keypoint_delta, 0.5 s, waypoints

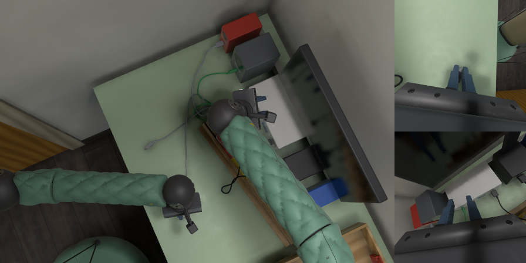R 203 1125 251, 57 76 30, 16 26 -95, 29. L -19 1299 -58, 5 94 -34, -98 -1 -17, 9. Base. Camera 2133, 2 99 16, 100 -2 0

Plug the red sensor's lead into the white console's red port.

R500500500 L517463571521472448498480456 B500500500
